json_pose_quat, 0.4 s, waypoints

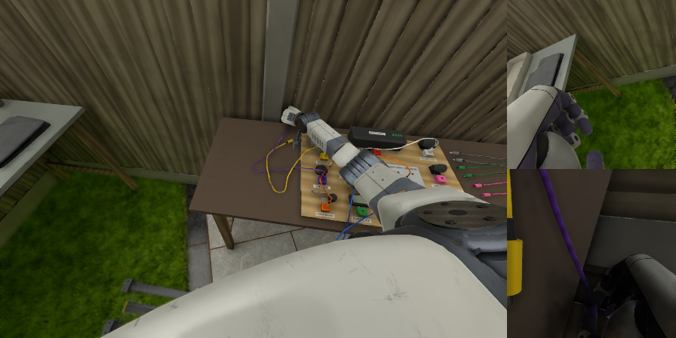R 736 -491 824, 46 -61 -65, 79 61 -1, 1, tips 19 36 106, 18 59 108, 6 44 66, -10 40 59, -21 39 53. L 390 469 1137, 0 0 -100, -100 1 0, 10, tips 17 -29 107, 18 -65 108, 6 -43 74, -10 -40 66, -21 -40 59. Base. Head -22 55. Camera 116 -27 1474, 53 -22 -82, -38 -93 0
{"right": {"position": [0.736, -0.491, 0.824], "rotation": [0.374, 0.400, 0.814, -0.192], "gripper": 0.001, "thumb": [0.019, 0.036, 0.106], "index": [0.018, 0.059, 0.108], "middle": [0.006, 0.044, 0.066], "ring": [-0.010, 0.040, 0.059], "little": [-0.021, 0.039, 0.053]}, "left": {"position": [0.390, 0.469, 1.137], "rotation": [0.002, -0.705, 0.709, -0.001], "gripper": 0.010, "thumb": [0.017, -0.029, 0.107], "index": [0.018, -0.065, 0.108], "middle": [0.006, -0.043, 0.074], "ring": [-0.010, -0.040, 0.066], "little": [-0.021, -0.040, 0.059]}, "base": [0.000, 0.000, 0.000], "head": [-0.387, 0.959]}

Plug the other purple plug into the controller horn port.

{"right": {"position": [0.736, -0.491, 0.828], "rotation": [0.372, 0.401, 0.815, -0.191], "gripper": 0.000, "thumb": [0.019, 0.048, 0.098], "index": [0.021, 0.045, 0.099], "middle": [0.006, 0.045, 0.062], "ring": [-0.010, 0.041, 0.056], "little": [-0.021, 0.040, 0.051]}, "left": {"index": [0.017, -0.064, 0.108], "little": [-0.021, -0.039, 0.060]}}
